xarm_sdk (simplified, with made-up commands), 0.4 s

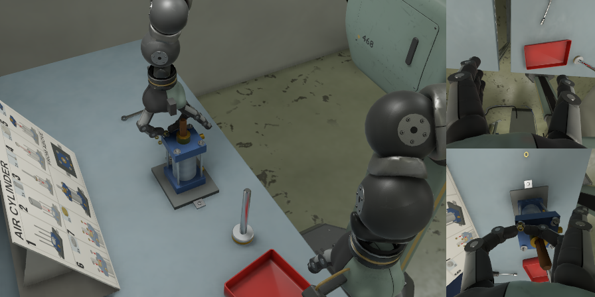R 549 -194 158, 0 0 -100, -100 4 0, 8, tips 0 -14 129, 23 91 139, 0 13 131, -23 95 135. L 537 401 340, 0 0 -100, 0 -100 0, 126, tips 0 76 145, 23 -74 147, 0 -74 147, -23 -74 147. Base. Camera 866 606 996, -35 -60 -72, -88 47 4
right.set_servo_cartesian([549.3, -194.4, 157.7, 180.0, 0.3, -92.5])
right.set_gripper_position(57)
right.move_thumb(0.0, -13.6, 129.0)
right.move_index(23.0, 91.1, 138.5)
right.move_middle(0.0, 12.6, 130.9)
right.move_ring(-23.0, 95.2, 135.1)
left.set_servo_cartesian([536.6, 400.8, 340.2, 180.0, 0.1, -0.1])
left.set_gripper_position(850)
left.move_thumb(0.0, 75.7, 144.9)
left.move_index(23.0, -74.1, 146.5)
left.move_middle(0.0, -74.1, 146.5)
left.move_ring(-23.0, -74.1, 146.5)
base.move(0.0, 0.0, 0.0)

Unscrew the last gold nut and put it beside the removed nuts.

right.set_servo_cartesian([549.2, -193.6, 157.6, 179.9, 0.3, -93.2])
right.set_gripper_position(39)
right.move_thumb(0.0, -11.6, 129.0)
right.move_index(23.0, 102.7, 129.2)
right.move_middle(0.0, 10.6, 130.9)
right.move_ring(-23.0, 102.5, 129.0)
left.set_servo_cartesian([536.5, 401.1, 340.4, 179.9, 0.1, 0.0])
base.move(0.0, 0.1, 0.0)
